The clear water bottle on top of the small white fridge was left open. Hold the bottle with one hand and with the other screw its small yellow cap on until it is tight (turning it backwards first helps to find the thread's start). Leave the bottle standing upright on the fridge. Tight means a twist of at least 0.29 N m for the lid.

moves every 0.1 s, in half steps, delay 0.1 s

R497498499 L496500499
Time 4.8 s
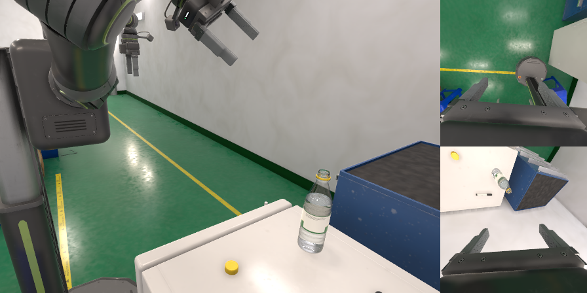C520 R510492390577564495541458581110e462480324 L400521543500600500551500414110e332440535

L497500499
L499500498497500499500
L505502496494498495500
R496500499 L510506493491496492500
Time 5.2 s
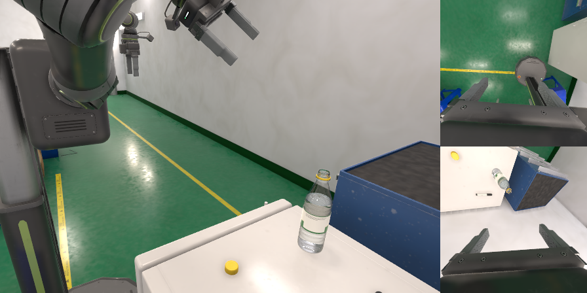C520 R510492390577564495541458581110e461479324 L401522543501600499552498414110e333440535

L515508489488494489500
L521508485486494488500
L526508483483492484500
L529508480480488481500
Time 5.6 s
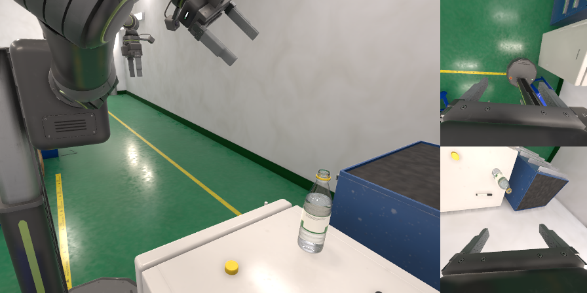C520 R510492390577564495541458581110e461480324 L406523540509599489555486417110e332443539

L535506479477486480500
L539504477473484479500
L545500478468480477500
L548496479465478475500
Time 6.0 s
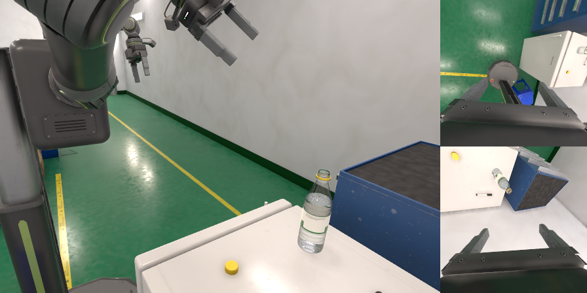C520 R510492390577564495541458581110e461480324 L414525535526593473560462429110e331447545

L551492482463474474500
L553488488460470473500
L553484496456466474500
L554480506452462475500
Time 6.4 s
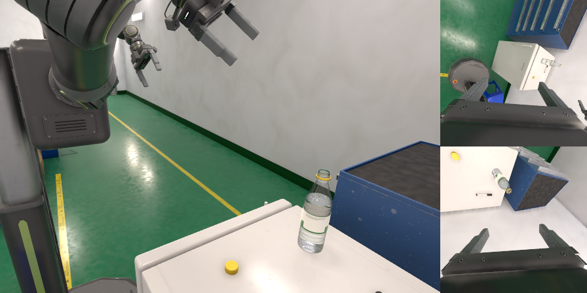C520 R510492390577564495541458581110e462480324 L426523532550574456561433458110e329457555

L553478517449456478500
L551480528447454479500
L544484541446452481500
L538490553443450484500
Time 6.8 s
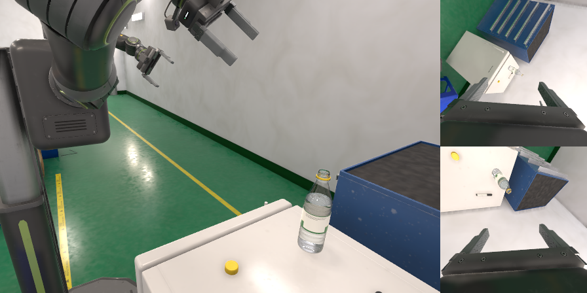C520 R510492390577564495541458581110e462480324 L439519537576545454555417508110e327472565

L529496560441450487500
L520504563441454491500
L511510562441460491500
L506516555441466491500
